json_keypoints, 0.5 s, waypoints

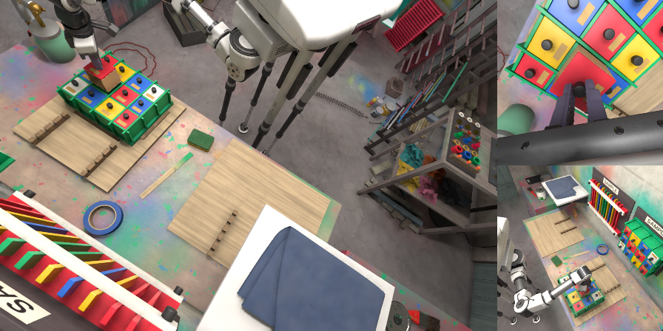R 682 -214 1082, 0 0 -100, 29 96 0, 16. Base. Camera 748 466 1753, -38 -16 -91, -78 59 22
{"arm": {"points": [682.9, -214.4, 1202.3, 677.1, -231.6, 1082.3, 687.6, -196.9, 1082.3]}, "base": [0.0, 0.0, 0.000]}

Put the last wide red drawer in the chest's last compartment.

{"arm": {"points": [683.0, -212.0, 1192.8, 680.5, -222.6, 1072.9, 686.4, -203.3, 1072.7]}, "base": [0.1, 0.0, 0.000]}
